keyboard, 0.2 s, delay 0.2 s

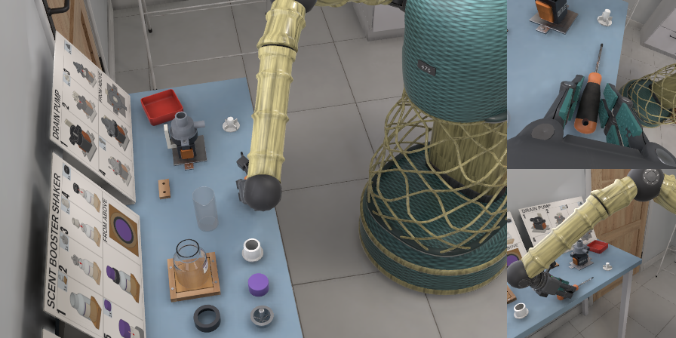R -89 1403 1257, -14 71 69, 98 0 20, 37. Camera 1433, -4 73 68, 100 6 0

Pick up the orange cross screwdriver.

> a1 r12 w2 k2 l1 x37
